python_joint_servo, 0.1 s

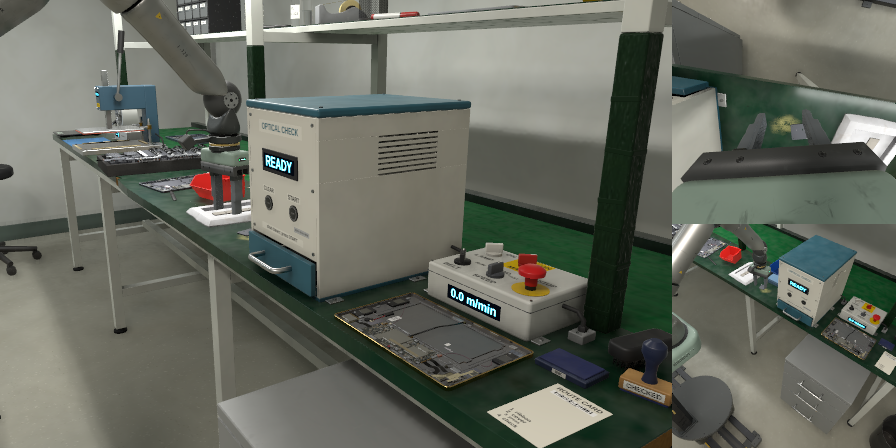R joints 4 48 6 91 -7 42 -8, 613 0 833, -1 -1 -100, -23 97 0, 52. Torso joints 520. Base. Camera 124 -1130 1138, 54 80 -27, 83 -56 0
arm.servo_j([0.073, 0.832, 0.107, 1.582, -0.126, 0.741, -0.143])
arm.gripper.move(0.052)
torso.move(0.520)
base.move(0.000, 0.000, 0.000)

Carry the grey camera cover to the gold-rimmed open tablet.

arm.servo_j([0.027, 0.921, 0.114, 1.423, -0.122, 0.805, -0.120])
